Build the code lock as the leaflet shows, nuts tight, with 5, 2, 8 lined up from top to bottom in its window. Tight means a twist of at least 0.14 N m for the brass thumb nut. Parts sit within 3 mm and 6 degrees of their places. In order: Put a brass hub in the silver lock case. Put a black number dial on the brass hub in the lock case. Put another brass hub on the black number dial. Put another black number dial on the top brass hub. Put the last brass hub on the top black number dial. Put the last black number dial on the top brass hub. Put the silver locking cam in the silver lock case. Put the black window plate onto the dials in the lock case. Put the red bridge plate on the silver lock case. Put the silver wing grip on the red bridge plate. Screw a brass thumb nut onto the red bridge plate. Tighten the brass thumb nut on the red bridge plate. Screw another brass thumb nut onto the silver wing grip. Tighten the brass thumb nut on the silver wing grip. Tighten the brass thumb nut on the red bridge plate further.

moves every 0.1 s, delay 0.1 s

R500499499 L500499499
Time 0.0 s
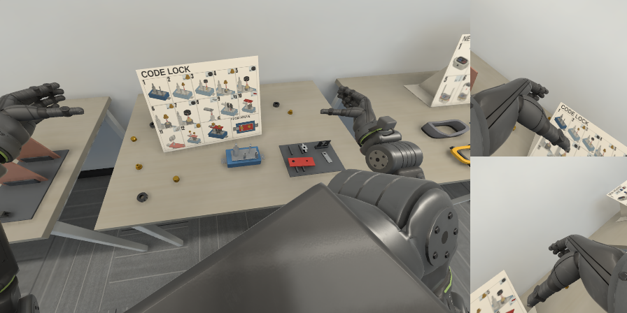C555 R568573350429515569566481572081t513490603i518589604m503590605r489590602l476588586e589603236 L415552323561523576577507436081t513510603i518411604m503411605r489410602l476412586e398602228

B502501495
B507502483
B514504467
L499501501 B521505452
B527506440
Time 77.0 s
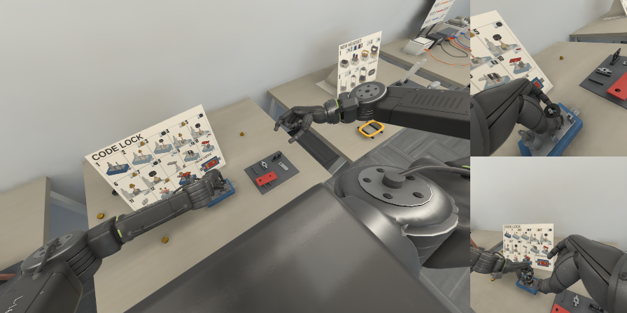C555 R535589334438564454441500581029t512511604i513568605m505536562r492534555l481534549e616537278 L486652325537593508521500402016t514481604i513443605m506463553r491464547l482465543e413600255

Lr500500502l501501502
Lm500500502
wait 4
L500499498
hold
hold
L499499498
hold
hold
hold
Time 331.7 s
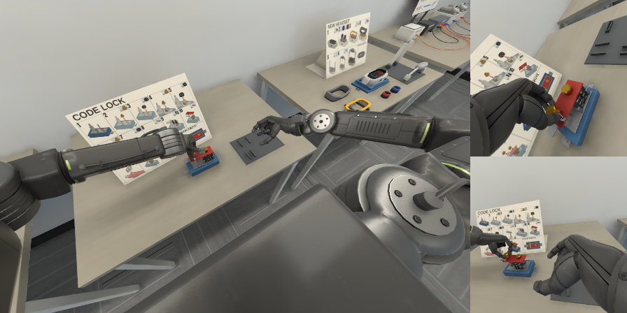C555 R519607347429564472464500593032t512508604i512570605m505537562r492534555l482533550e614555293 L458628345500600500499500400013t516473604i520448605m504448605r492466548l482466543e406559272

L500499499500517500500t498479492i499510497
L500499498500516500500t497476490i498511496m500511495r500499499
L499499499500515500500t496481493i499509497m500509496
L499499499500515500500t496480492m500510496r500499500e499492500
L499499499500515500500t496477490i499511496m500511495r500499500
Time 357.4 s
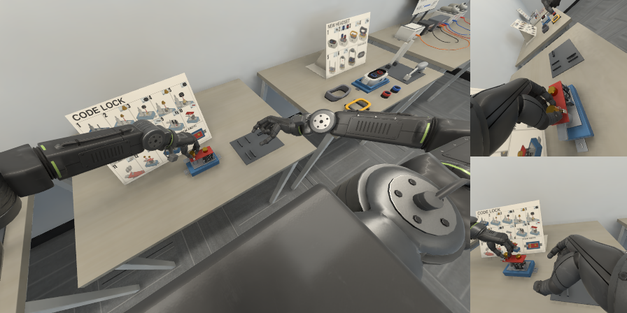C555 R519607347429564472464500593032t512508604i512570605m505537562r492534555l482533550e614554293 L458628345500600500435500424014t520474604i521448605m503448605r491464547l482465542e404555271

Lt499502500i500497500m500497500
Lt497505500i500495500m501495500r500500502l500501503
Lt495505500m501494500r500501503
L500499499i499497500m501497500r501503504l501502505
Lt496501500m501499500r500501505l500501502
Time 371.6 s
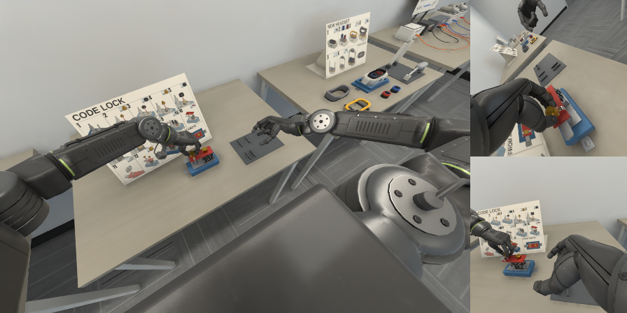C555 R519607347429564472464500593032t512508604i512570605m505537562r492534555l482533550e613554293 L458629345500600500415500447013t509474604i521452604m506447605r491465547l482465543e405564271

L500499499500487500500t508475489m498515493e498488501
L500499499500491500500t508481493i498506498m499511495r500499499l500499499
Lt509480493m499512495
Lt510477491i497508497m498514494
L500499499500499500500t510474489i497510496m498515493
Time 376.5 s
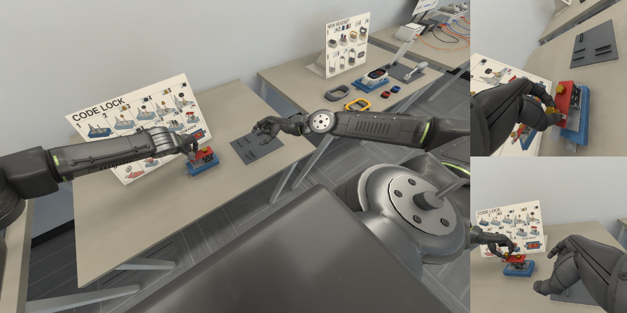C555 R519607347429564472464500593032t512508604i512570605m505537562r492534555l482533550e613554293 L458629345500600501479501402013t515474604i520451604m510446605r492464546l481464542e404557271

L498500499500488500500
Lt504475490i499506498m494520489
hold
L497500499499498500500
hold
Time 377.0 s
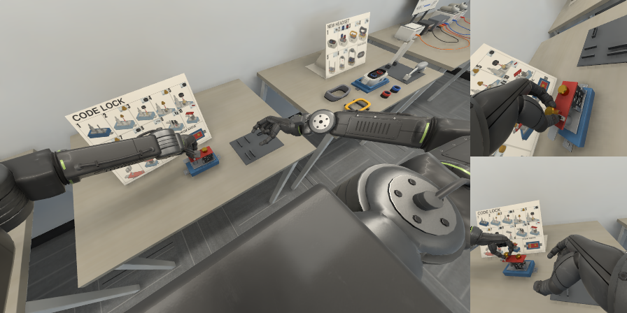C555 R519607347429564472464500593032t512508604i512570605m505537562r492534555l482533550e613554294 L458629345500600501491501400013t513475604i520452604m509446606r492464546l481464542e405558272

hold
hold
L498499498500495501500
L498499498500490501500
L498499499500487500500e507502505
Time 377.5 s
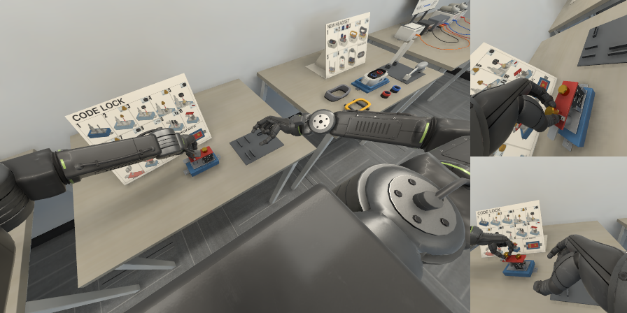C555 R519607347429564472464500593032t512508604i512570605m505537562r492534555l482533550e613554293 L458629345500600500494500400013t513474604i520452604m508446606r492464546l481464542e405558272

L498499499500486500500t507475489i499505498m496521488
L498499499500490500500
Lt503475489i498510496m497515493
hold
hold
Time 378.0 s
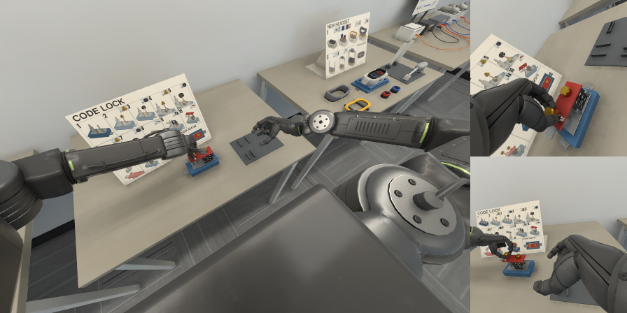C555 R519608347428564472464500593032t512508604i512570605m505537562r492534555l482533550e613554293 L458629345500600500507500400013t511474604i520453604m505445606r492464546l481464542e406559273

hold
Lt502487496i499504499m500508497
Lt500501500i499500500m500501500
Li500499500m500499500
Lt499502500i500499500m499498500
Lt499501500i500499500m499498500
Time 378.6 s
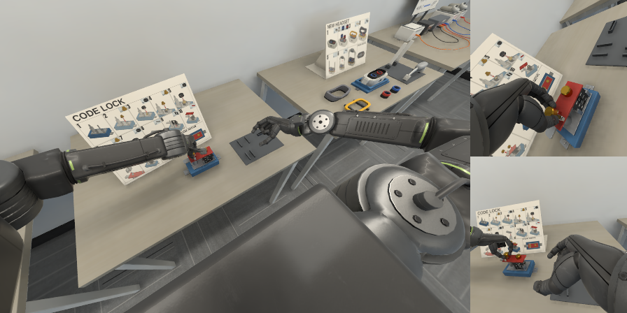C555 R519608347429564472464500593032t512508604i512570605m505537562r492534555l482533550e613554294 L458629345500600500508500400017t512477604i520451604m506444606r492464546l481464542e407559273

L498500498500499500500t499502500i500498500m499498500
Lt500504500i500492500m499496499r500501503l500500502
Lt501504500i500490500l501502504
Lt501502500r500502506l501502505
Li500497500m500499499r500501503l500501503
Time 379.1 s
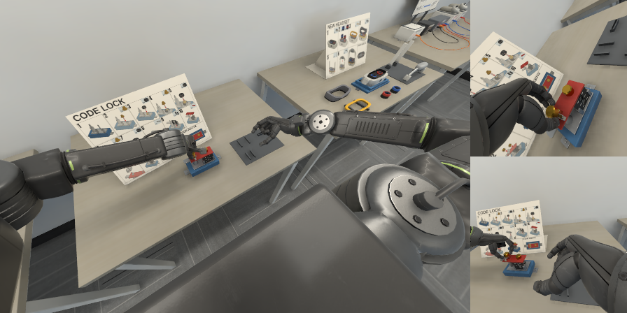C555 R519608347429564472464500593032t512508604i512570605m505537562r492534555l482533550e613555294 L458629345500600500509500400028t512481604i520442605m505439605r492465549l482465545e407559273

L501498499500502500500t501500500r500502503l500502503
L500497499500504500500i500501501m500501500r500501503
L500497498500505500500m500502501l501501502
L500498498500504500500
Lm500502500r500500501
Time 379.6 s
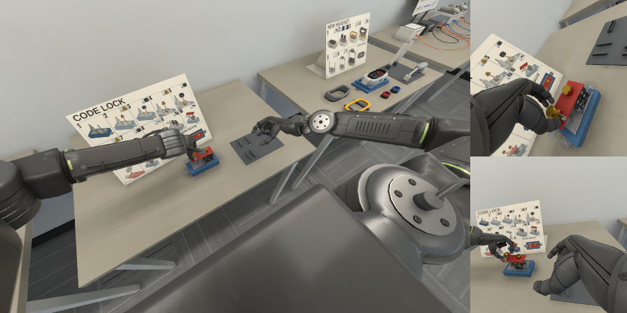C555 R519608347429564472464500593032t512508604i512570605m505537562r492534555l482533550e613555293 L458629345500600500505500400028t513481604i520441606m505439605r492467554l482468549e406559273

Ll500500501
hold
hold
Lt500496500i500506500m500505500
L499499499
Li500506499m500505500
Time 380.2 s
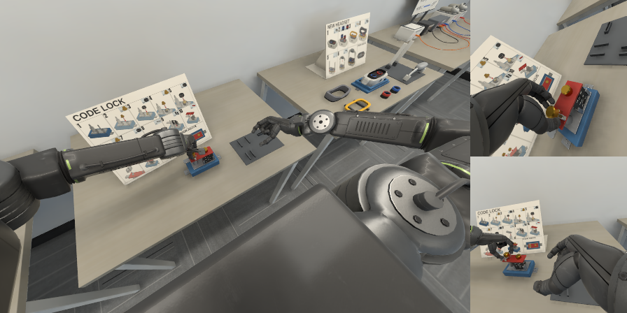C555 R519608347429564472464500593032t512508604i512570605m505537562r492534555l482533550e613555293 L458629345500600500504500400021t513478604i520445606m505444605r492467555l482468550e407558273

Lt500497501i500507500m500505500
Lt500497500m500505500
Lt500501500i499505500m500501500
Lt500495498i499502498m500503498
Lt501486496i498506497m500506497r500499498l500499498
L499500498500504500500t502479493i498508496m500509496r500500497l501500498
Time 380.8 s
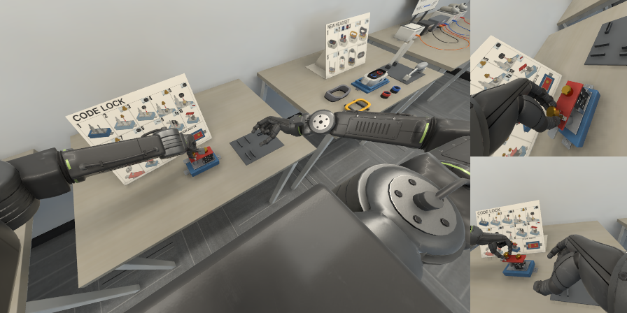C555 R519608347429564472464500593032t512508604i512570605m505537562r492534555l482533550e613555293 L458629345500600500504500400016t513477604i520450605m505447605r492467555l482468550e406558273

L499499498500510500500t501481494
L499498498500516500500i498509497m499510496r500500498l501500498
L499498498500520500500t501480493i498510496r500500498e495492497
L499498498500522500500i498511496m499511495r500500498l500500498
L499499498500522500500r500500498l500500498
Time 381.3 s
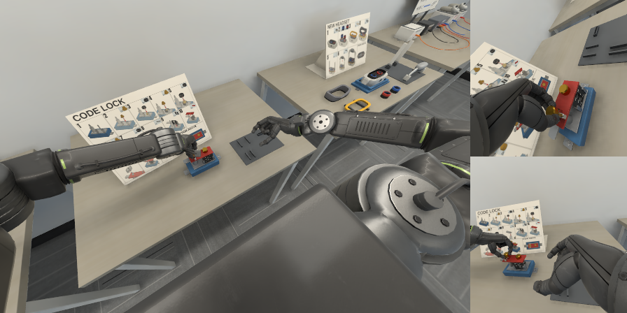C555 R519608347429564472464500593032t512508604i512570605m505537562r492534555l482533550e613554293 L458629345500600500486500401013t514474604i520450605m504448605r492467551l483467547e405557272

L499499498500522500500t499480493r500500498
L499499498500522500500
L499498498500522500500t498481493r500499498l500499498e501490502
L499498498500522500500
L499498499500522500500
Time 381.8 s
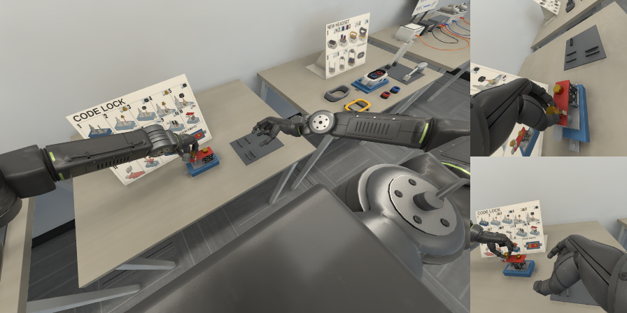C555 R519608347429564472464500593032t512508604i512570605m505537562r492534555l482533550e613555293 L458629345499600500457499410013t515474604i520450605m504448605r492466549l482467544e404553271

L499498499501522500500
L499498499501522499500t497481493r499499499l500499499
L499498499501522499500
L499498499500522499500
L499498499500522500500
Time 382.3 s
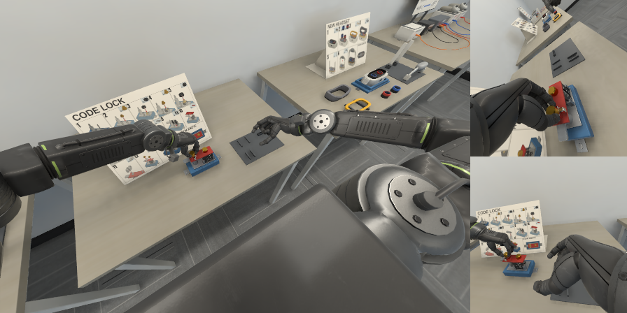C555 R519607347429564472464500593032t512508604i512570605m505537562r492534555l482533550e613554293 L458628345500600500432500427013t515474604i520450605m504449605r491465547l482465543e404558271

L499498498500519500500t496480492m500509496r500499500e504515501
L499498499500513500500
hold
hold
Lt495481492m501509496
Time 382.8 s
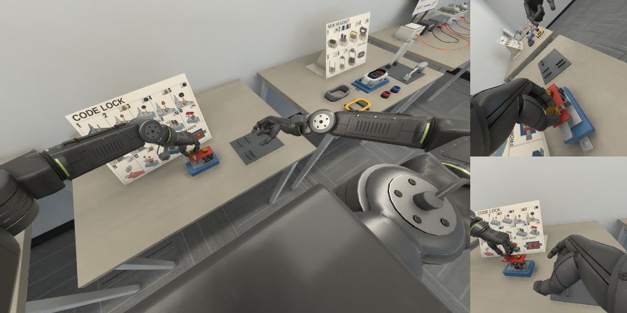C555 R519607347429564472464500593032t512508604i512570605m505537562r492534555l482533550e613554293 L458629345500600500419500442013t515474604i520449605m504449605r491464547l482465543e404562271

hold
hold
Lt497489497i499507498m500505498
Lt500499500i500501500m499501500
Lt500501500i500499500m499499500
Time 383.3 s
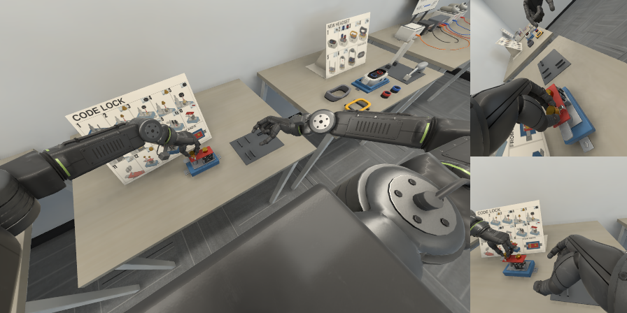C555 R519607347429564472464500593032t512508604i512570605m505537562r492534555l482533550e613554293 L458628345500600500419500442015t515475604i520449606m505448605r491464547l482465543e404561271

Lt500501500i500498500m499499500
L500499498t499501500i500498500m500498500
Lt499502500i500498500m500497500
Lt499504500i500494500m500495500r500501502l500501502
Lt499504500m501496500r500501503l500501504
Lt499502500i500496500
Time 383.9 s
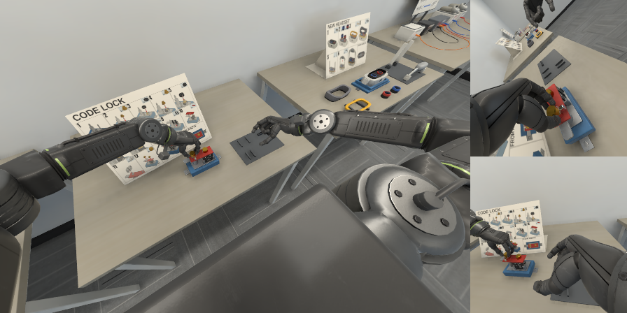C555 R519607347429564472464500593032t512508604i512570605m505537562r492534555l482533550e614555293 L458628345500600500418500442023t514479604i520443606m504443605r491465548l482466544e405561271

Lt499500500r500501505
Ll501502503
Lr500501504l501501503
L499499499500498500500t499500500
L500499499500494500500r500500502
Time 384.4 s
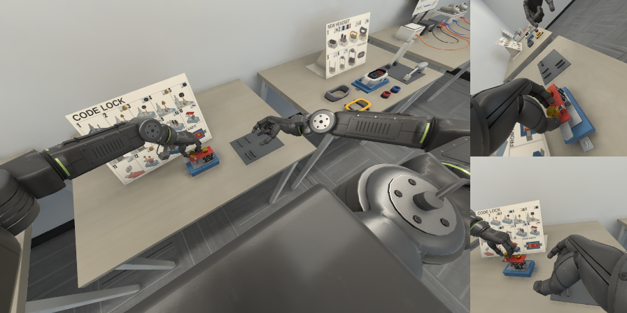C555 R519607347429564472464500593032t512508604i512570605m505537562r492534555l482533550e614554293 L458628345500600500418500442026t513480604i520441606m505442605r492466554l482468549e405561271

L500499499500487500500l500500501
L500499499501479500500
L499500498500472500500
L500500498500468500500e501477502
L501499497500465499500e501492502
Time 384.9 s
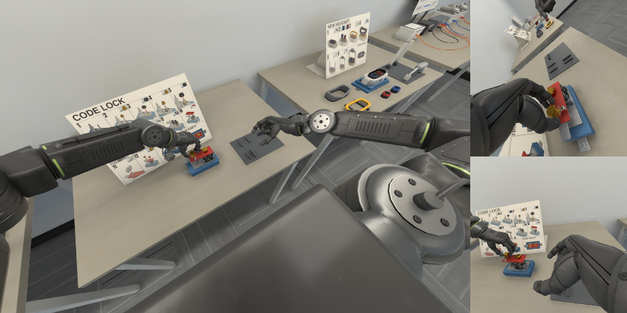C555 R519607347429564472464500593032t512508604i512570605m505537562r492534555l482533550e614554293 L458629345499600500435499424026t513480604i520441606m505442605r492466556l482468550e404554272

L501499498501464499500
L500499499501463499500
L500498501501463500500
L500498501501463500500
L501498500501463500500
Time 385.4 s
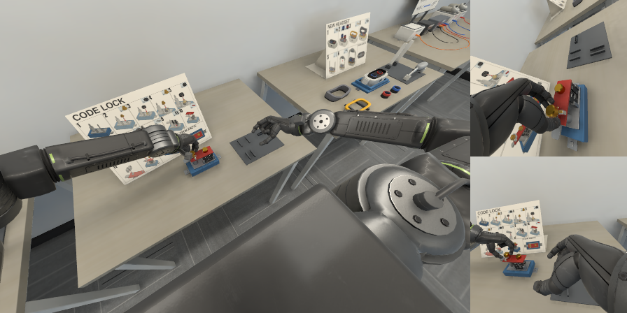C555 R519607347429564472464500593032t512508604i512570605m505537562r492534555l482533550e614554293 L458628345500600499480499402026t513480604i520441606m505442605r492466556l482468550e405557272

L500499499501464500500
L500499499501466500500
L500500499501470500500
L500500499500477501500
L500500499500485501500
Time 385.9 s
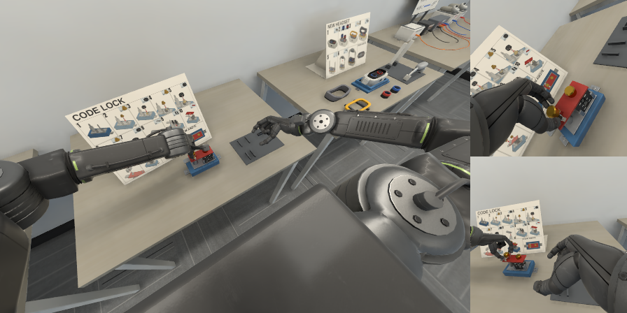C555 R519607347429564472464500593032t512508604i512570605m505537562r492534555l482533550e613554293 L458628345500600500526500404026t513480604i520441606m505442605r492466556l482468550e410562275

L500500499500492501500
hold
L500499498500499500500
hold
hold
hold
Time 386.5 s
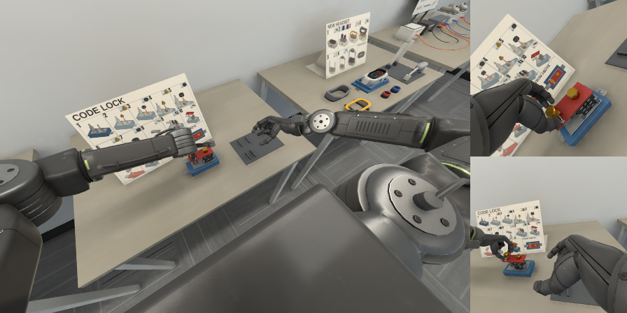C555 R519607347429564472464500593032t512508604i512570605m505537562r492534555l482533550e613554293 L458628345500600500536500407026t513480604i520441606m505442605r492466556l482468550e411562275

L499500499t500495500i500507500m500505500
hold
Li500507499m500505500
Lt500496500i500507499m500505500
Lt500499500i500502500m500501500
Lt501489497i499506499m500505498r500500499l500500499
Lt502478492i498510496m499509495r500500497l501500498
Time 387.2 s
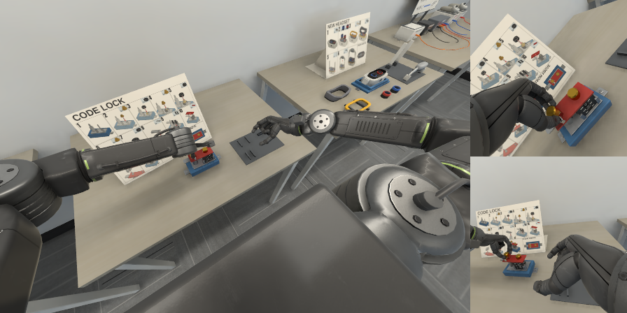C555 R519607347429564472464500593032t512508604i512570605m505537562r492534555l482533550e613554293 L458628345500600500536500407017t513477605i520449606m505447606r492466555l482468550e411562275

Lt503472488i497514494m499513493
Ll501499498
Lt503473489i497515494m500514494r500500498l501500498
L499499499500504500500r500500498
L500499498500508500500r500500498l500500498e497495499
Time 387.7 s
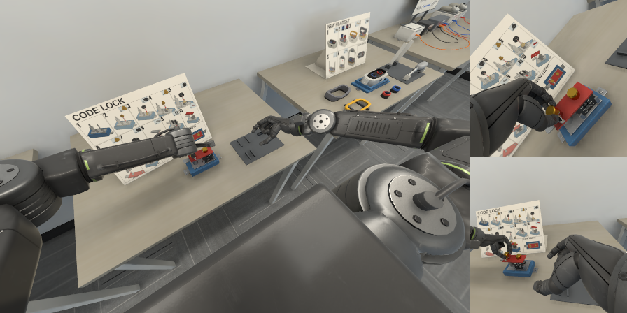C555 R519607347429564472464500593032t512508604i512570605m505537562r492534555l482533550e613554293 L458628345500600500535500406013t512475604i520450605m506448605r492466552l483467547e411562275

L500499498500511500500
L500499498500512500500t503473488r500500498l500500498
L500499498500513500500
L500499498500513500500
L500499498500514500500r500499498l500499499
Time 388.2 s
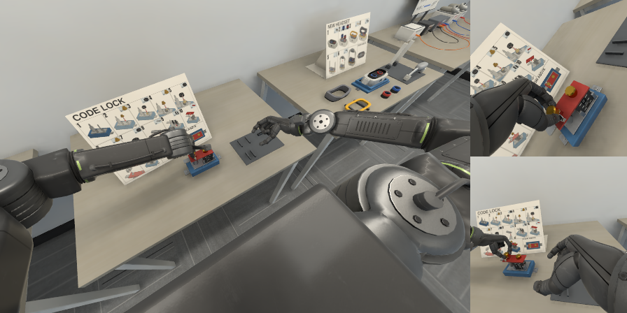C555 R519607347429564472464500593032t512508604i512570605m505537562r492534555l482533550e614554293 L458629345499600500519500402013t515474604i520450605m506448605r492467550l482467544e408561274

L501499498500514499500
L501499498500514499500
L501499498500513500500
L500499498500513500500t498474489r500499499l500499499
L500499498500513500500e496493498
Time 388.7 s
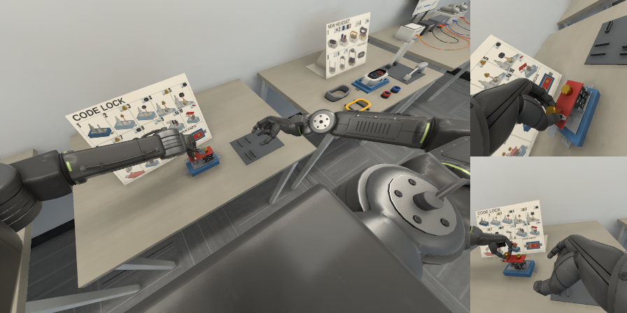C555 R519607347429564472464500593032t512508604i512570605m505537562r492534555l482533550e614555293 L458629345499600500501500400012t516474604i520450605m506448605r492466548l482466543e406560272

L500499498500513500500
L499499498500513500500
hold
L499499498t496474489i498513495r499499499
L499499498500502500500
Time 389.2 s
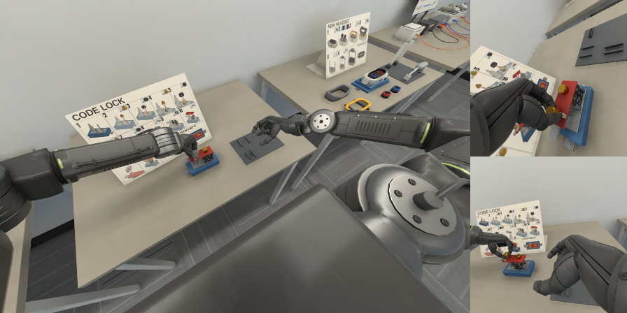C555 R519607347429564472464500593032t512508604i512570605m505537562r492534555l482533550e614554293 L458628345499600500486500401012t516474604i520450605m506448605r492465547l482465543e405557271

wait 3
Lt497481493i498510497m499510496
Lt498493498i499503499m500504499
Lt500501500i500499500m500499500
Lt500501500i500499500m500499500
Lt499502500i500499500m500498500
Lt499502500i500498500m500498500
Lt498505500i500493500m500494500r500501501l500500501
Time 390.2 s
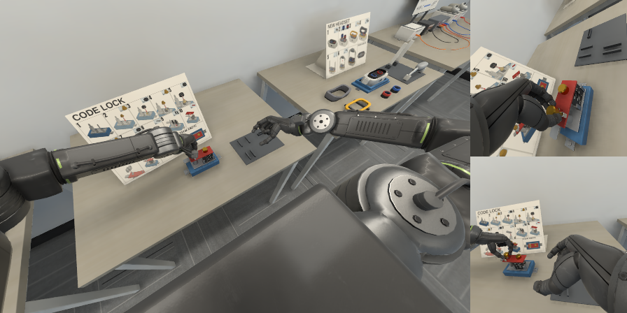C555 R519607347429564472464500593032t512508604i512570605m505537562r492534555l482533550e613554293 L458628345499600500485500401017t517476604i520447606m506446605r491464547l482465543e405557271

Lt497505500i500492499m500494500l501502502
Lt497503500i500495499m500494500r500500504l500501503
Lm500499500r500501503l501502504
Lr500501506l500501505
Lt499500500
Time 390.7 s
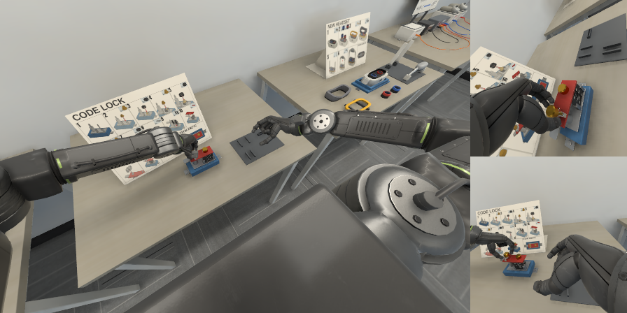C555 R519607347429564472464500593032t512508604i512570605m505537562r492534555l482533550e614554293 L458628345499600500485500401028t514481604i520441605m506440605r491466551l482468547e405557271

L500499499500501500500r500500504
L500499499500504499500
L499499499500509500500l501500501
L498499499500517500500
L498499499500523500500
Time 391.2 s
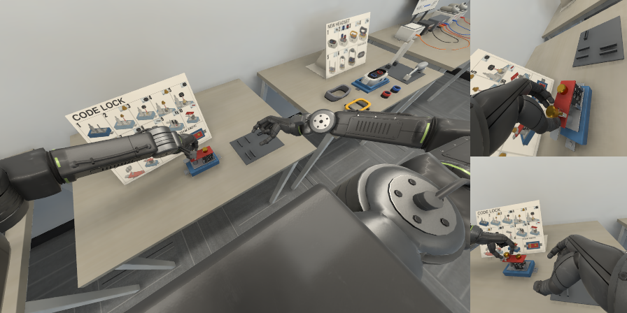C555 R519607347429564472464500593032t512508604i512570605m505537562r492534555l482533550e613554293 L458628345499600500477500403027t513481604i520441605m506441605r491466555l482468550e404557271

L499500499500527500500
L499500500501526499500m499501500
L499499500501522499500e501495501
L499499499501516499500
hold
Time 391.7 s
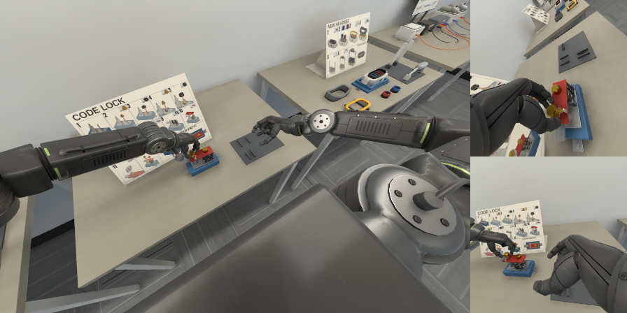C555 R519607347429564472464500593032t512508604i512570605m505537562r492534555l482533550e614554293 L458629345500600500446500416027t513481604i520441605m505442605r491466555l482468550e404554271

L500500498500504500500
hold
hold
hold
L500499499t500498500i500501500m500503500
Lt500495500i500504500m500505500
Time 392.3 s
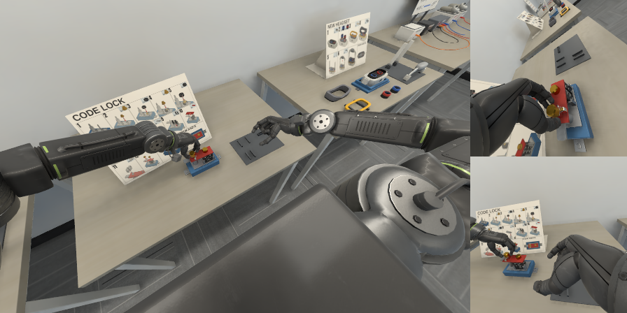C555 R519607347429564472464500593032t512508604i512570605m505537562r492534555l482533550e614555293 L458629345500600500443500418026t513480604i520441605m505442605r491466555l482468550e404554271

Lm500505500
Lt500496500i500504500m500505500
Lt500498500i500504500m500505500
Lt500501500m501500500
Li500504500m500500499
Lt500498500i499499500m500502499
L500499498500503500500t501487497i499504499m500508498r500500499l500499499
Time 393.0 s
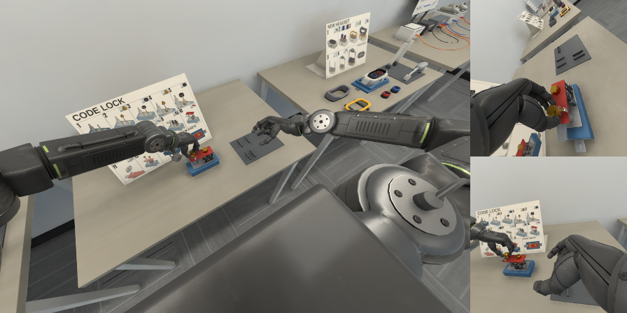C555 R519607347429564472464500593032t512508604i512570605m505537562r492534555l482533550e613554293 L458629345500600500443500418018t513478605i521447605m505447605r491466555l482468550e404554271

L499499498500506500500t502479493i498508497m500511496r500500497l500500498
L499499498500510500500t501483495i499508498l501500498
L500500498500511500500t501482494m499512495l501500498
L500500498500512500500t500481493i499509497m499512494r500500498l501500498
L500500498500512500500r500500498l500500498
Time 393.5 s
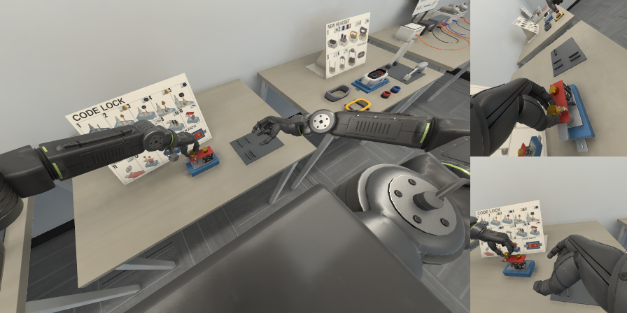C555 R519607347429564472464500593032t512508604i512570605m505537562r492534555l482533550e614554293 L458629345500600500435500424015t514475604i520448605m505448606r492466552l483467547e404557271

L500500498500513500500t500480493i498509497m499512494r500500498l500500498
L499499498500513500500t500482494i498507498r500500498l500500498
L500499498500512500500m500511495r500500498
L499499499500512500500t499481493i499509497m500512495r500499498l500499498
L500499499500512500500t498482494i499509497m500511495r500499498
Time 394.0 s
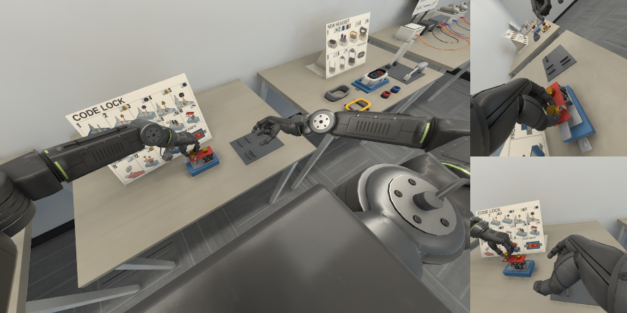C555 R519607347429564472464500593032t512508604i512570605m505537562r492534555l482533550e613554293 L458629345500600500423500436014t515474604i520448605m505448605r492466549l482467545e404562270

L500499499500512500500i499508497e506507503
L500499499500512500500t498480492i498509496m500512494r500499499l500499499
L500499499500513500500t497482493i499508497m501510495r500499499
L500499499500513500500t496480492i499509497m501511495
L500499499500512500500t496477491i499511497m500513494l500499500
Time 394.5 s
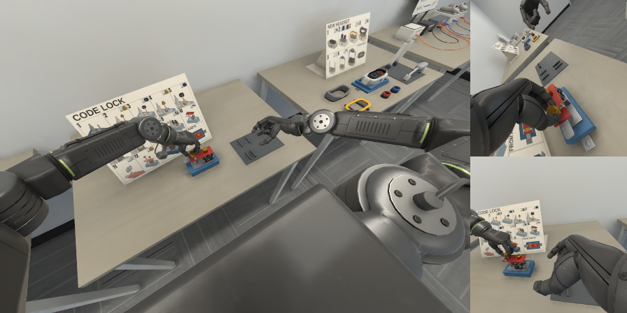C555 R519607347429564472464500593032t512508604i512570605m505537562r492534555l482533550e614554293 L458629345500600500413500451013t516474604i520448605m505449605r492464547l482466543e406565271

L500499498500510500500t496475489i498512496m499514493
Li498511496
Lt495475489
hold
L499499499500501500500
